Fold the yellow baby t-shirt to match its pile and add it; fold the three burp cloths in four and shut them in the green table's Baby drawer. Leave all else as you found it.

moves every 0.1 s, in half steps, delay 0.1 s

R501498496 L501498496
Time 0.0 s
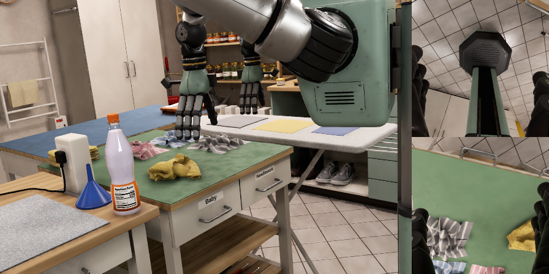C514 R537573641500600499457500410126t500425645i523574647m500574647r477574647e606472637 L491561525500600500542500591126t500576645i523426647m500426647r477426647e477466455

hold
R502496499
R506496502499502502500
R508496502499504502500
R510494503499506502500
R512494503499506502500
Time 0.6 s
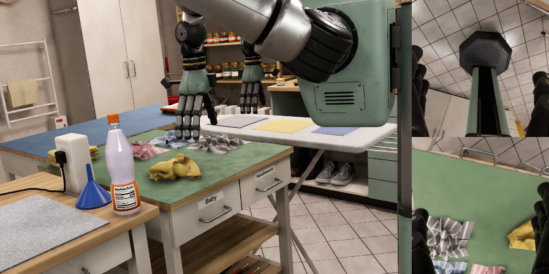C514 R538573641500600499456499410126t500425645i523574647m500574647r477574647e607473637 L491560525500600500542500591126t500576645i523426647m500426647r477426647e477466455

R513492504499506504500e517500499
R515492506497508503500e520500497
R515494506496510505500e521508500
R517496505496510505500e527512501
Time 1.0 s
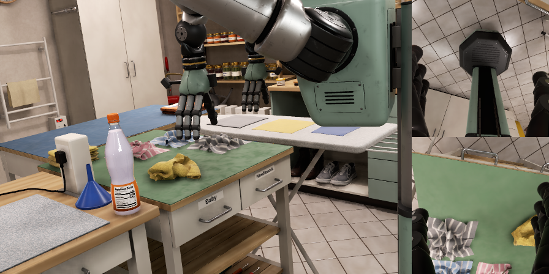C514 R540572643497600497450496413126t500425645i523574647m500574647r477574647e614474637 L491561525500600500542500591126t500576645i523426647m500426647r477426647e477466455

R518494503494512507500e529512500
R518496503494512507500
R516496501494512507500
R515498498491512508500e531522501
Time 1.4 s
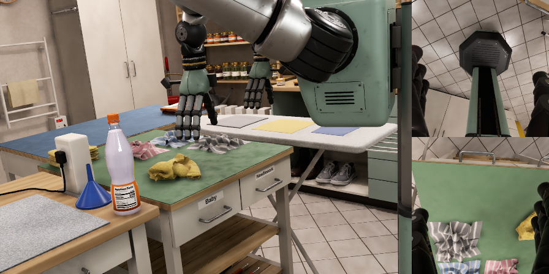C514 R544571645491599493443489418126t500425645i523574647m500574647r477574647e622479637 L491560525500600500542500591126t500576645i523426647m500426647r477426647e477466455

R514502494490512507500
R511504491490510507500
R508504486489510509500
R503506482486510511500 L501500498
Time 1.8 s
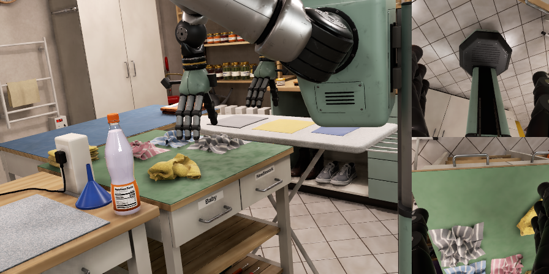C514 R546572644485598486438479425126t500425645i523574647m500574647r477574647e630486638 L491560525500600500542500591126t500576645i523426647m500426647r477426647e477466455

R498508477485508510500
R493508473485506510500
R488508469485504510500e515546506
R481508463485502510500e505556510
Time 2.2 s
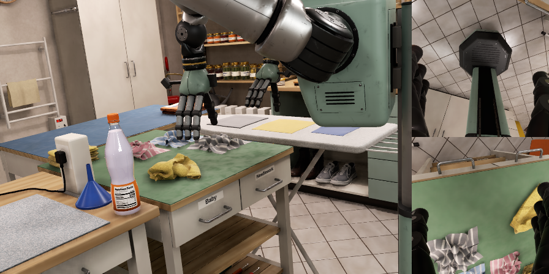C514 R544574639476594476436466432126t500425645i523574647m500574647r477574647e634495638 L491561525500600500542500591126t500576645i523426647m500426647r477426647e477466455

R477506458483502510500e501560511
R472504452483498510500e494562513
R465502448483496510500e485560515
R460498445485494510500e475556514
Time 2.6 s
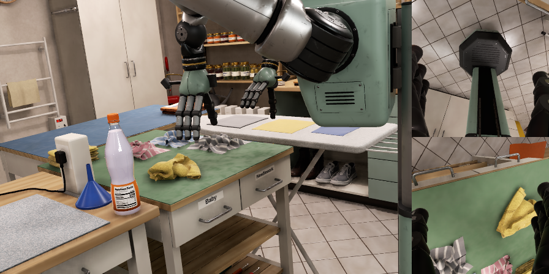C514 R539575631470589466438454436126t500425645i523574647m500574647r477574647e634505640 L491561525500600500542500591126t500576645i523426647m500426647r477426647e477466455

R459494440485490510500e474556511
R455490439485488510500e465550515
R454486435487486509500e454544516
R455482433490484507500e448534514
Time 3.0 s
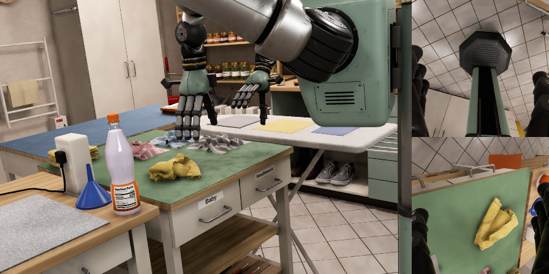C514 R530574618466582453446442439126t500425645i523574647m500574647r477574647e628516643 L491561525500600500542500591126t500576645i523426647m500426647r477426647e477466455

R457480431490484505500e444526513
R457476431493482504500e436518513
R461474433496480505500e432510513
R465472434499480504500e433500510
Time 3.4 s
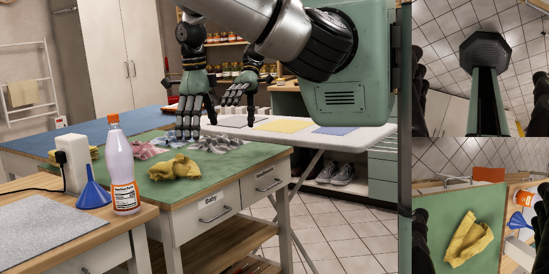C514 R519569601471576442458435436126t500425645i523574647m500574647r477574647e613522646 L491561525500600500542500591126t500576645i523426647m500426647r477426647e477467455

R471472435501480502500e431496507
R473470436504478501500e426488504
R478470439506478500500e429476500
R483472445508480500500e433470501
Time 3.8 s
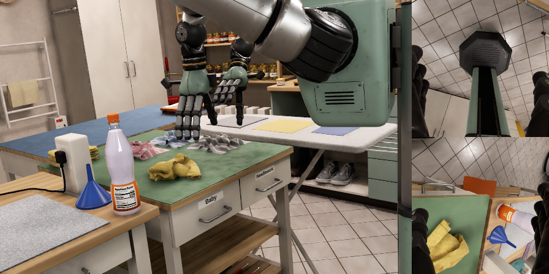C514 R513564589478576440468436430126t500425645i523574647m500574647r477574647e601520647 L491561525500600500542500591126t500576645i523426647m500426647r477426647e477466455

R487474451511482499500e438462497
R490474455513482498500e437452494
R492476462515482498500e439452489
R494478469517484499500e446450486
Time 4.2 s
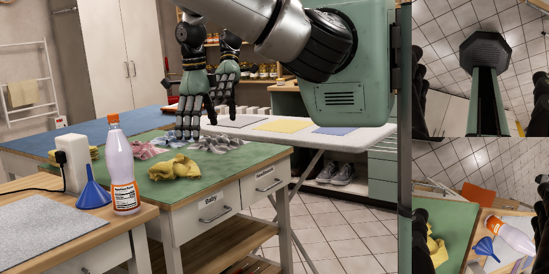C514 R510558578488582444480443420126t500425645i523574647m500574647r477574647e585509646 L491560525500600500542500591126t500576645i523426647m500426647r477426647e477466455

R499480475520486497500e453442484
R502482480520488497500e458436480
R502482486521490498500e462440479
R502482492521492498500e469442478
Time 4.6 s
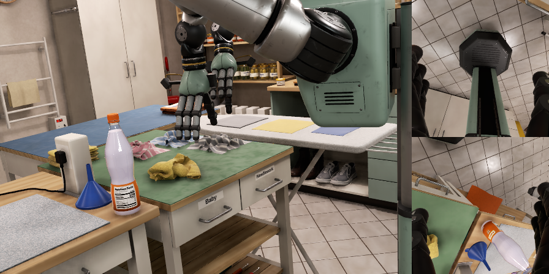C514 R509555574495589454487454412126t500425645i523574647m500574647r477574647e578499643 L491561525500600500542500591126t500576645i523426647m500426647r477426647e477466455

R501484496521494498500e470442475
R502484499521494498500e476442474
R505484504520496497500e479444471
R505484506520498497500e485446473
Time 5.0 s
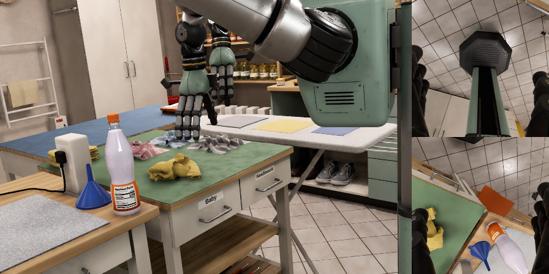C514 R510551574498596471492471405126t500425645i523574647m500574647r477574647e572483636 L491561525500600500542500591126t500576645i523426647m500426647r477426647e477466455

R504484507519498499500e489450474
R505484510519498499500e491454474
R505486512517500499500e493458475
R505486512515502498500e495462476
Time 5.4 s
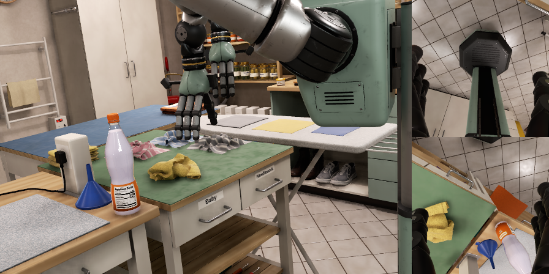C514 R510549576500599483493483402126t500425645i523574647m500574647r477574647e571475632 L491561525500600500542500591126t500576645i523426647m500426647r477426647e477466455

R503486511515502500500e496468478
R504486509513500499500e497470480
R506488508511500499500e497474480
R504490507510502501500e498480485
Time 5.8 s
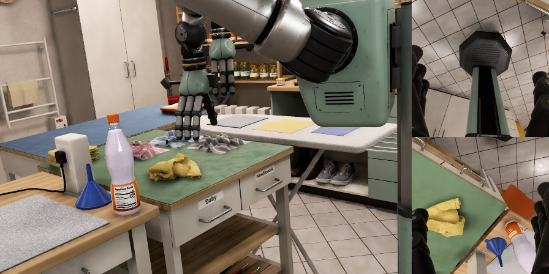C514 R511546580500600494492494401126t500425645i523574647m500574647r477574647e570467628 L491561525500600500542500591126t500576645i523426647m500426647r477426647e477466455

R503494505508502500500e497486489
R503494503
R503496503502500501500
R502496501502500501500
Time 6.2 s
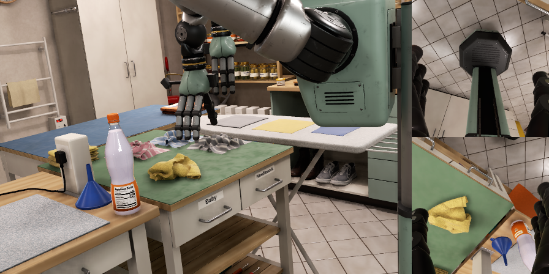C514 R511545581500600499491499400126t500425645i523574647m500574647r477574647e571464625 L491561525500600500542500591126t500576645i523426647m500426647r477426647e477466455

hold
hold
hold
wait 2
R505498497
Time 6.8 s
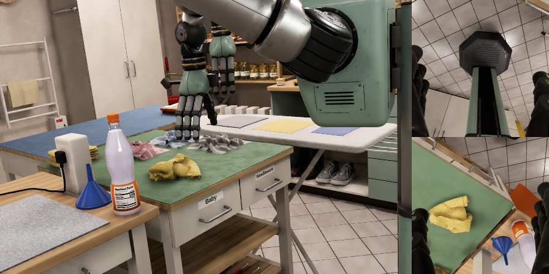C514 R511544582500600500491500400126t500425645i523574647m500574647r477574647e571464625 L491561525500600500542500591126t500576645i523426647m500426647r477426647e477466455

hold
hold
hold
B501500499
B507498494
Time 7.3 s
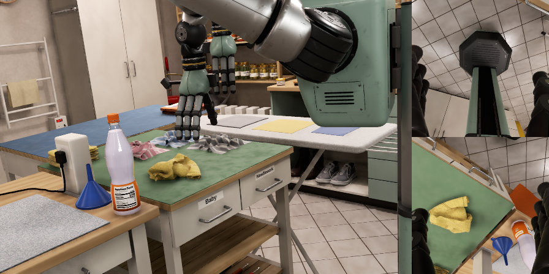C514 R511544581500600500491500400126t500425645i523574647m500574647r477574647e571464625 L491561525500600500542500591126t500576645i523426647m500426647r477426647e477466455

B517494485
B527490476
B537486469
B543483463
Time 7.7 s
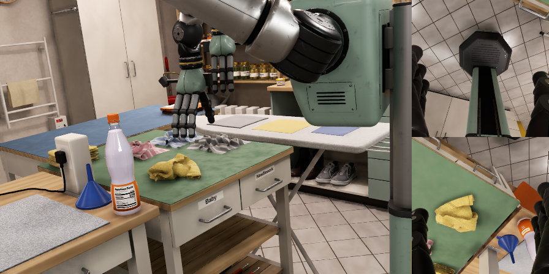C514 R510544591500600500485500401126t500425645i523574647m500574647r477574647e571464634 L487560536500600501547500588126t500576645i523426647m500426647r477426647e466467472

B547482459
B548482458
B548481458
B544482461
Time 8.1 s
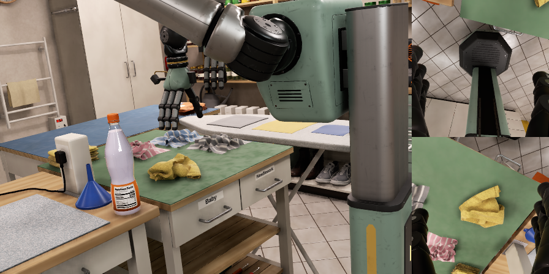C514 R506545615500600500475500403126t500425645i523574647m500574647r477574647e573464648 L477561563500600500556500583126t500576645i523426647m500426647r477426647e452466496

B539485466
B531489472
B522492480
B512496489
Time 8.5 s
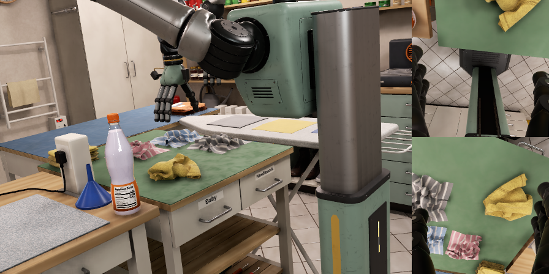C514 R507545639500600500464500407126t500425645i523574647m500574647r477574647e577464665 L472561590500600500565500576126t500576645i523426647m500426647r477426647e439466528

hold
hold
hold
hold
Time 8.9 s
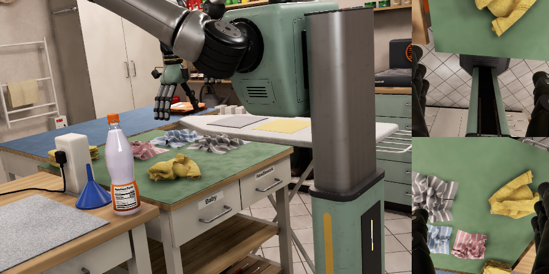C514 R508544640500600500463500407126t500425645i523574647m500574647r477574647e577463665 L472560591500600500566500575126t500576645i523426647m500426647r477426647e439466529

hold
hold
hold
hold
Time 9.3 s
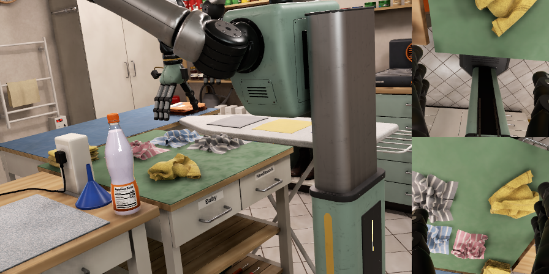C514 R507544641500600500463500407126t500425645i523574647m500574647r477574647e577464665 L472561592500600500566500575126t500576645i523426647m500426647r477426647e439466529

hold
hold
R501504498 L501504498
R500516500e496516501 L500516500e499518502
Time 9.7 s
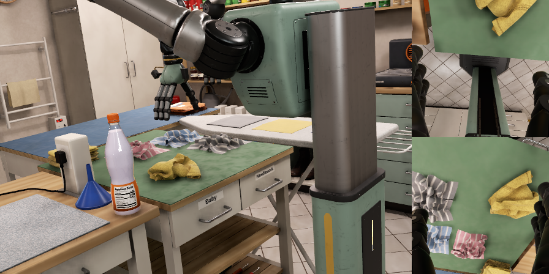C514 R508544640500600500463500407126t500425645i523574647m500574647r477574647e577464665 L472561592500600500566500575126t500576645i523426647m500426647r477426647e439466529

R501530498e498534499 L501530498e499534502
R502542499e498544501 L501542498e499544502
R502548499e495546503 L502548499e499546504
R501546498e495544503 L502546499e499546504
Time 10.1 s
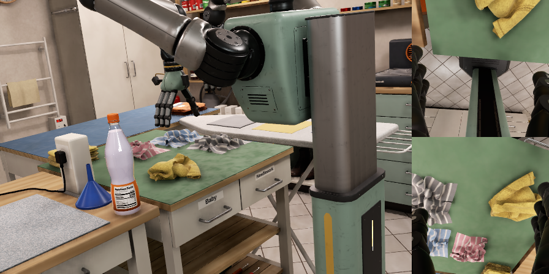C514 R507552641500600500463500407126t500425645i523574647m500574647r477574647e577472666 L472569592500600500566500575126t500576645i523426647m500426647r477426647e438475530

R501542496e496544501 L501542496e499544502
R501540496e496542501 L501540496e499544502
R501538498e498540499 L501538496e499542502
R501536498e498540499 L501536498e500540500
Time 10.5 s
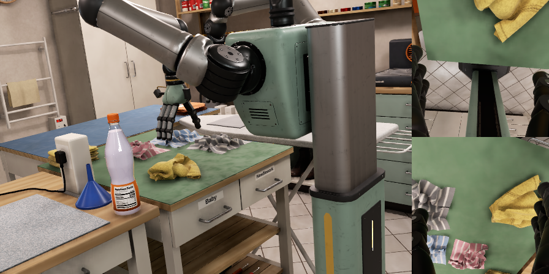C514 R507562640500600500463500407126t500425645i523574647m500574647r477574647e576481666 L472578592500600500566500575126t500576645i523426647m500426647r477426647e438484530

R502526499e499536496 L501526498e503534497
R502512499e499520496 L501512498e503520497
Re498506499
R501498496 L502498499
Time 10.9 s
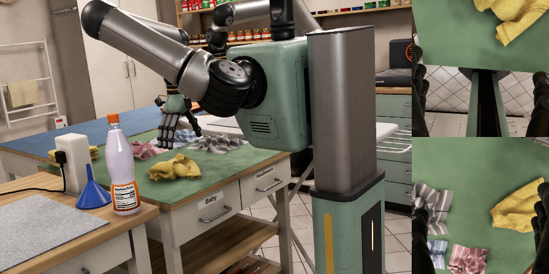C514 R507567641500600500463500407126t500425645i523574647m500574647r477574647e577486665 L472583592500600500566500575126t500576645i523426647m500426647r477426647e439489529

hold
hold
R499502498500504500500t500501500i500499500m500499500r500499500 L492496500500492500500t500498500i500502500m500502500r500502500
R497506497500510500500t500505500i500495500m500495500r500495500e493494494 L482492499500484500500t500495500i500505500m500505500r500505500
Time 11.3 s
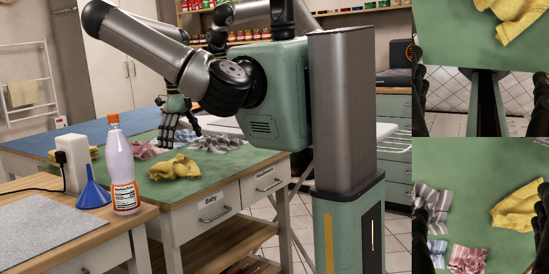C514 R507567640500600500463500407126t500425645i523574647m500574647r477574647e577486666 L472583592500600500566500575126t500576645i523426647m500426647r477426647e439489529

R491512495500516500500t500508500i500492500m500492500r500492500e491486487 L471488498500476500500t500492500i500508500m500508500r500508500
R489514495500520500500t500510500i500490500m500490500r500490500e487484486 L465486500500470500500t500490500i500510500m500510500r500510500e503492484
R488516492500520500500t500510500i500490500m500490500r500490500e485486485 L462486502500466500500t500490500i500510500m500510500r500510500e508482486
R488516492500520500500t500508500i500490500m500490500r500490500e485484485 L463486504500466500500t500491500i500511500m500511500r500511500e505486489
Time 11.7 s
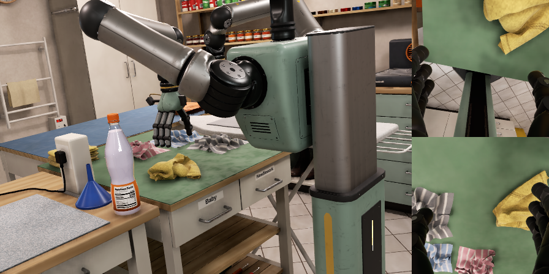C514 R506569640500600500453500412116t500432645i523566647m500566647r477566647e575484663 L466581592500600500552500585116t500568645i523434647m500434647r477434647e438488526

R487516494500522500500t500507499i500489499m500489499r500489499e483486487 L463486504500468500500t500493500i500511500m500511500r500511500
R485516494499522502500t500506499i500489499m500489499r500489499e481496494 L463488504499468502500t500494500i500511500m500511500r500511500
R486518492499520502500t500506500i500489500m500489500r500489500e479506500 L465492505499466502500t500494500i500511500m500511500r500511500
R486518492500520500500t500507499i500489500m500489500r500489500 L469492508500466500500t500493500i500511500m500511500r500511500e504496501
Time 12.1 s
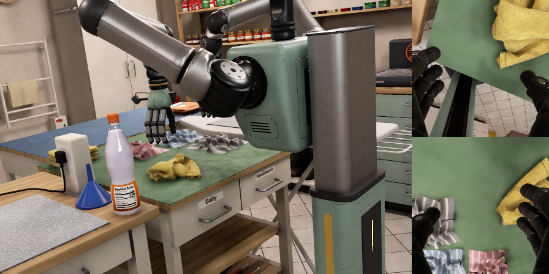C514 R502573639500600500439500421094t500441645i523553646m500553646r477553646e572481661 L458578593500600500529500596094t500559646i523447647m500447647r477447647e439486524

R484518491500520500500t500508499i500489500m500489500r500489500 L470494510500468500500t500492499i500504500m500504500r500504500e510488503
R484518491499520502500t500509500i500488500m500488500r500488500 L472494511499468502500t500491499i500505500m500505500r500505500e508492509
R486520492499520502500t500510500i500488500m500488500r500488500 L473496513501468502500t500490500
R484520491500520500500t500510500i500488500m500488500r500488500 L473498515502468501500t500499500i500502500m500502500r500502500
